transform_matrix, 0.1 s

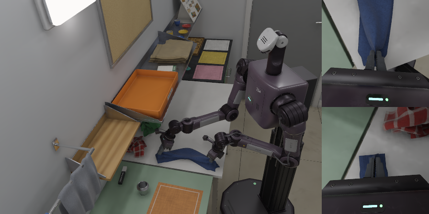R 637 -162 46, 51 0 -86, 1 -100 1, 3. L 352 -12 43, 16 -23 -96, -82 -57 0, 4. Base. Camera 787 1089 1324, -12 -80 -59, -97 21 -8
right matrix: 0.859 0.010 0.512 0.637 0.011 -1.000 0.000 -0.162 0.512 0.006 -0.859 0.046; gripper: 0.003
left matrix: 0.553 -0.818 0.155 0.352 -0.786 -0.575 -0.228 -0.012 0.276 0.004 -0.961 0.043; gripper: 0.004
base: 0.000 0.000 0.000

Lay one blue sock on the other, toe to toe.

right matrix: 0.862 0.009 0.507 0.640 0.010 -1.000 0.000 -0.157 0.507 0.005 -0.862 0.033; gripper: 0.000
left matrix: 0.555 -0.819 0.148 0.354 -0.791 -0.574 -0.211 -0.008 0.258 0.000 -0.966 0.031; gripper: 0.006
